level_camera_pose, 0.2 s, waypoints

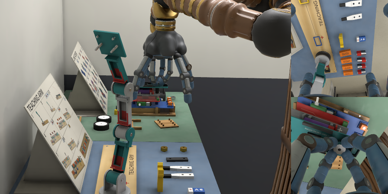R 65 507 2105, 0 100 0, 91 0 -41, 18, tips 0 -19 178, 18 0 178, -1 19 179, -19 -1 178. L 62 365 1417, 0 100 0, 79 0 61, 195, tips 0 110 179, 110 0 179, 0 -110 179, -110 0 179. Base. Camera 652, 1 27 96, 100 -2 0
R516627776500600500591500459018t500500500i500500500m500500500r500500500 L515591604500600500579500561195t500500500i500500500m500500500r500500500 B500500500

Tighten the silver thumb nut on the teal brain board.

R516627776500600500568500426003t500510494i483501491m501484491r516501491
